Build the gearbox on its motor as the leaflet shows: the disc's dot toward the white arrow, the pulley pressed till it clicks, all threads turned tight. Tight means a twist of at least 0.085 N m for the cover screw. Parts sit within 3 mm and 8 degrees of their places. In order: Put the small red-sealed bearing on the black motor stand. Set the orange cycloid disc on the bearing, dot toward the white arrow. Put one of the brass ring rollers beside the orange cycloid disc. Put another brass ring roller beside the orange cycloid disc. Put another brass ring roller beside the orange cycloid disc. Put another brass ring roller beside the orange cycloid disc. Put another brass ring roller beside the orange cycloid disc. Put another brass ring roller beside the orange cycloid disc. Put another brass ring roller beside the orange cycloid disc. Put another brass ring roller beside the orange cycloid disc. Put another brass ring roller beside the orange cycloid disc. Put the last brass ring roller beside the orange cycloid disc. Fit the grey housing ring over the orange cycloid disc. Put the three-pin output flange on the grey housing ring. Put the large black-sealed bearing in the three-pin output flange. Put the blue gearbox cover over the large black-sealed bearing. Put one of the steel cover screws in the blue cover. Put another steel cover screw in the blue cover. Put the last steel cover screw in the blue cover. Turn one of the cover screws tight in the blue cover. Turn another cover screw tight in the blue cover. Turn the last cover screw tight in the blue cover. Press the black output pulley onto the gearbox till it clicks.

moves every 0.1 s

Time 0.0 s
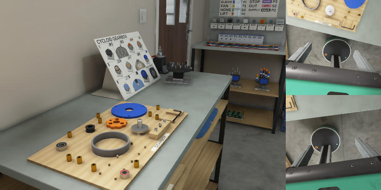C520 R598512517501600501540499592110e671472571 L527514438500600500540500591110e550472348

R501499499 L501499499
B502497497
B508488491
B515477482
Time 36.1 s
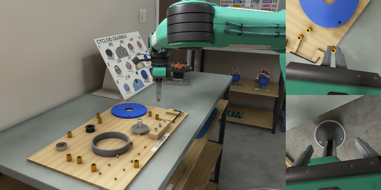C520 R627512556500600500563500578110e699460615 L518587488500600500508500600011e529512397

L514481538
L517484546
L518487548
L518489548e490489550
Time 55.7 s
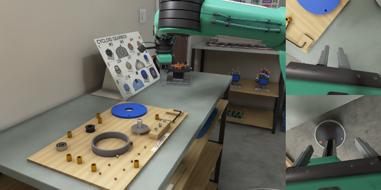C520 R627512556500600500563500578110e699460615 L522579498500600500492500600023e526507406

L491504449500494500500e518510452
L492505451499494500500e519510456
L493505458499493500500
L494505464499494500500
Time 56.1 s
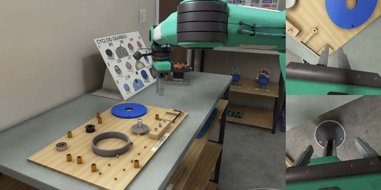C520 R627512556500600500563500578110e699460615 L518581477500600501483499598023e534511386

L495507468499497500500
L495509472
L496513475
L498515481
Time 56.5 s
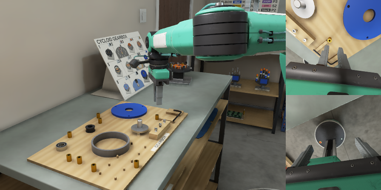C520 R627512556500600500563500578110e699460615 L515586465500600500480500598023e541516376

L500513490
L500508497
hold
hold
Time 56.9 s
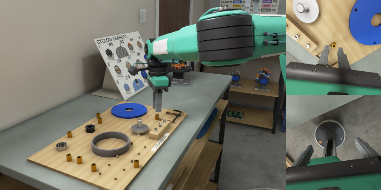C520 R627512556500600500563500578110e699460615 L514590462500600500480500598023e542517375

L502499500
hold
hold
hold
L502499501
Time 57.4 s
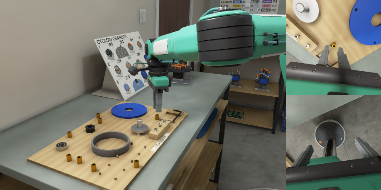C520 R627512556500600500563500578110e699460615 L515590462500600500480500598023e542517375

L502499502
L502498502
hold
hold
L501499500
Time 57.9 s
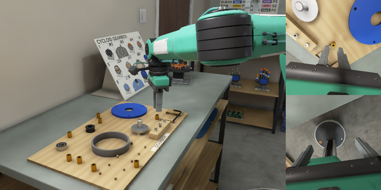C520 R627512556500600500563500578110e699460615 L515590463500600500480500598023e541517375

L501501500
L501503500
L501507500
L500512499
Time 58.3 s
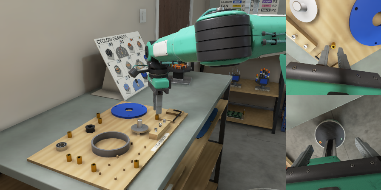C520 R627512556500600500563500578110e699460615 L515593463500600500480500598023e541517375

L500514499
L501510499
L501505500
hold
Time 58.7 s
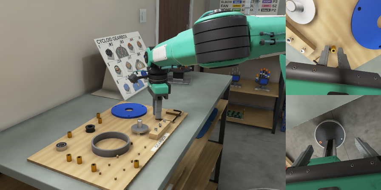C520 R627512556500600500563500578110e699460615 L515597462500600500480500598023e541518376

hold
L502499500500499500477
hold
L501499500
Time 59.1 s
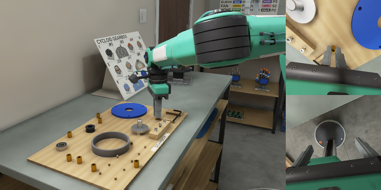C520 R627512556500600500563500578110e699460615 L515597462500600500479500598012e541518376

hold
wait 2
L501489500
L501479501
L502476504e500493500
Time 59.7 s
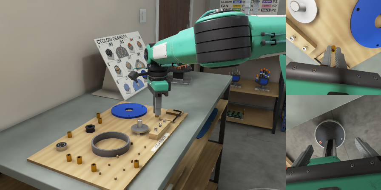C520 R627512556500600500563500578110e699460615 L514593462500600500479500598012e541518375

L505478509500501500500e496490506
L509480524e487491518
L512483537500503500500e480489530
L515487544500507500500
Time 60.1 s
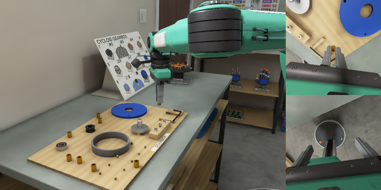C520 R627512556500600500563500578110e699460615 L518585472500600500481500598012e537513382

L515489546500511500500
L516491547500511500500
L516491549501509500500e480488549
L517491550501508500500e483486549
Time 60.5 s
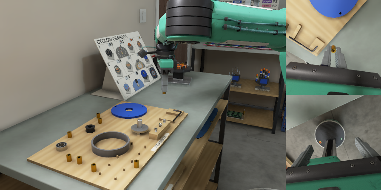C520 R627512556500600500562500578110e699459615 L524581492500600500496500600012e527508401

L516491549501508500500
L517491549500508500500
L516491549500508500500
L516491549501508500500
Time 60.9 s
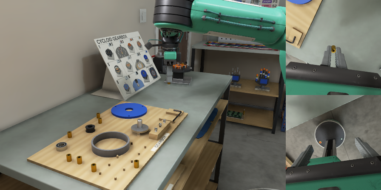C520 R627512556500600500563500578110e699460615 L531578514500600499509501600012e522504423

L516491550501509501500e497493552
L517491549501509501500e500493552
L517491550501508500500e503495553
L516492549500508500500e506496552
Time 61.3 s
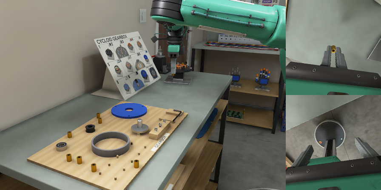C520 R627512556500600500563500578110e699459615 L538574536500600500521500598012e522501446

L516491549500509500500
L516491549501511500500
L516491548501512500500
L516492549501510501500
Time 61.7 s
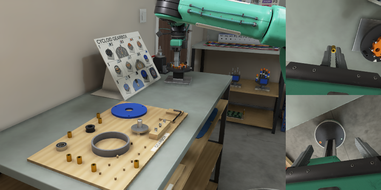C520 R627512556500600500563500578110e699459615 L545571558501600499536500593012e526501467

L516492549501506501500
L515494547501505500500
L514496542501506500500
L511503532
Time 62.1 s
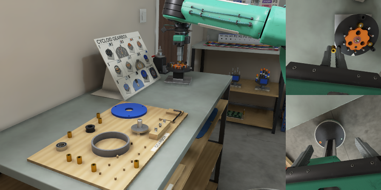C520 R627512557500600500563500578110e699459615 L551569578501600500545500589012e535503487

L507508521500502501500e514506524
L503509509e508504513
L501507502501501500500
hold
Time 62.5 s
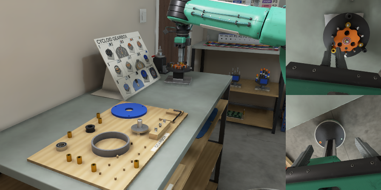C520 R627512557500600500563500578110e699460615 L553572584500600500547500588012e538505493

L500500498
hold
hold
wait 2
L499499497
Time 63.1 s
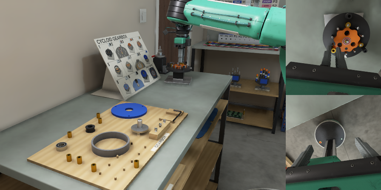C520 R627512557500600500563500578110e699460615 L553573584500600500547500588012e538505493

hold
hold
hold
L501500498
L501501498
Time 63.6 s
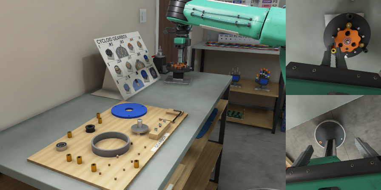C520 R627512557500600500563500578110e699460615 L553573584500600500547500588012e538505492

L501503498
L501504499
L501505499
L501505498
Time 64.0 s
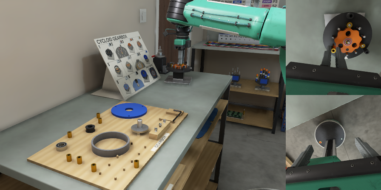C520 R627512557500600500563500578110e699460615 L553575584500600500547500588012e538506493

L500505498
L500504498
L500504498
L500504499
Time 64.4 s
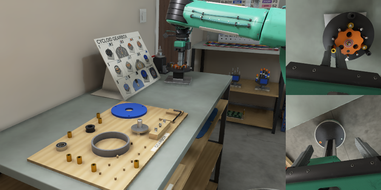C520 R627512557500600500563500578110e699460615 L553577584500600500547500588012e537507492

L500505499
L501505499
L501504498
hold
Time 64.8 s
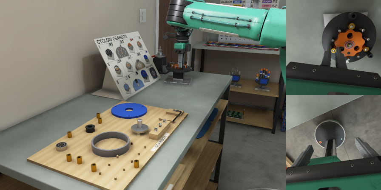C520 R627512557500600500563500578110e699460615 L553579584500600500547500588012e537508493

L500500498
hold
hold
L500500499500500500510
L500500499500500500507
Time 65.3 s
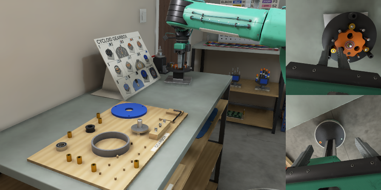C520 R627512557500600500563500578110e699460615 L553580584500600500547500588022e537508493

hold
hold
L501494498
L501485498
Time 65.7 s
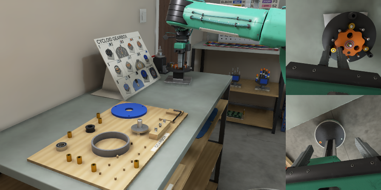C520 R627512557500600500563500578110e699460615 L553578584500600500547500588019e537508493

L498480496
L493481490500499500500
L485487480500496500504
L476494468500492500500
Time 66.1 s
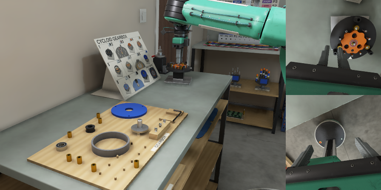C520 R627512557500600500563500578110e699460615 L549572578500600500544500590023e535504488

L470499460500491500500
L468501457500493500500e482496460
L470502460500492500500
L475502465500488500500
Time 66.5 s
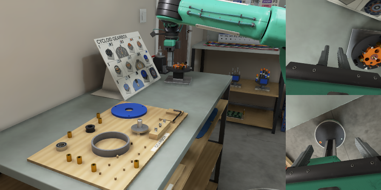C520 R627512556500600500563500578110e699460615 L535573561500600501531500595023e527503471

L475503466499486500500
L473504464499486500500
L470504459500486500500
L468504457500487500500
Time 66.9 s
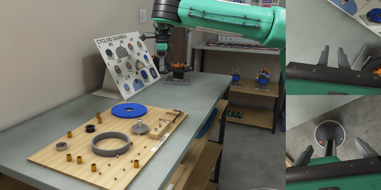C520 R627512557500600500563500578110e699460615 L523575545500600500510500599023e523504455

L468504457500488500500e495501462
L468504457500488500500
L468504457500488500500
L468505457499488500500
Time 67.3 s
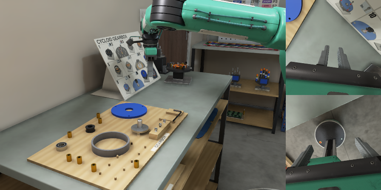C520 R627512556500600500563500578110e699460615 L508577527500600501492499600023e521505437

L468505457499488500500
L468505457500487500500e502504467
L468504457500487500500e503503470
L468504457500488501500e504504471
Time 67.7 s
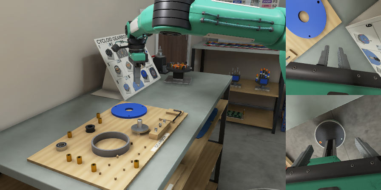C520 R627512556500600500563500578110e699460615 L494579508500600500473500596023e522507422

L468504457499488501500e504507474
L468504457499488500500e504506478
L468504457500488500500e505505478
L468504457500488500500e505506480
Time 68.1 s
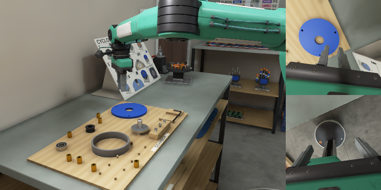C520 R627512556500600500563500578110e699460615 L479581489500600500456500590023e524509410

L472504462500487501500e504504485
L478503469500485501500
L483501477499486501500
L485502480499489500500
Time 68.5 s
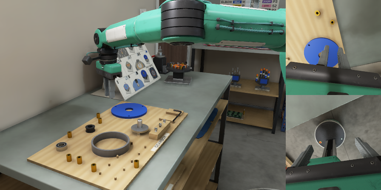C520 R627512556500600500563500578110e699460615 L469583477500600500439500579023e526511404

L485504480500493500500
L484506478
L485509478
L487514481
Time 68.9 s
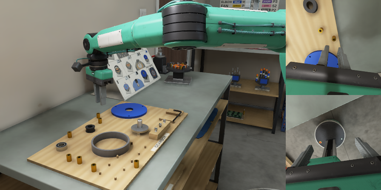C520 R627512556500600500563500578110e699460615 L462587468500600500436500577023e526513402

L491515487
L497511494
L500506498
hold
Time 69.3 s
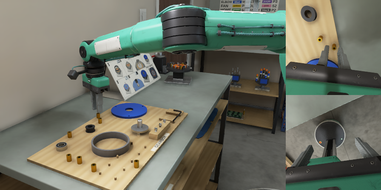C520 R627512556500600500563500578110e699460615 L460592465500600500436500577023e526515402

hold
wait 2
L502499501
L502498502
L502498502
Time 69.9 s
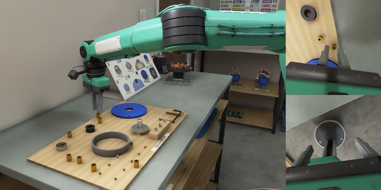C520 R627512556500600500563500578110e699460615 L460592465500600500436500577023e526515402

hold
hold
L502504501
L502509502
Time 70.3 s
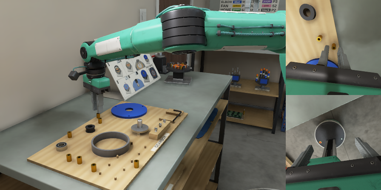C520 R627512556500600500563500578110e699460615 L461594466500600500436500577023e526516402

L501510502
L501508501
L502504500
hold
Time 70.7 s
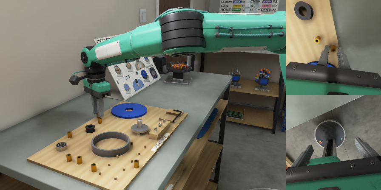C520 R627512556500600500563500578110e699460615 L461597466500600500436500577023e526517403

hold
L501499500500500500477
hold
hold
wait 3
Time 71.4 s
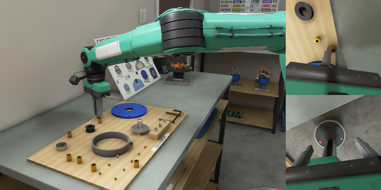C520 R627512556500600500563500578110e699460615 L461597466500600500436500577012e526517403

L501489500
L502480501
L503476504e500489502
L506477508
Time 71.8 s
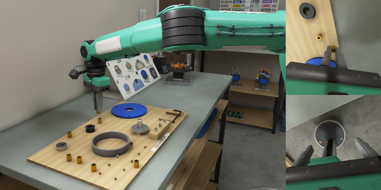C520 R627512556500600500563500578110e699460615 L461591467500600500436500577012e526514403

L514479522
L523483535
L527487542
L528491544
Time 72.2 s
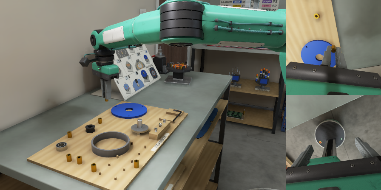C520 R627512556500600500563500578110e699460615 L469584480500600500436500577012e525511407

L529492545
L529492544e494491527
L529492544
L528491544
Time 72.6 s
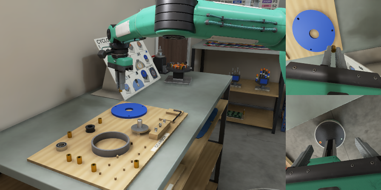C520 R627512556500600500563500578110e699460615 L481581499500600500436500577012e523508417

L529492545
L529492545
L528493544
L528493544e499493537
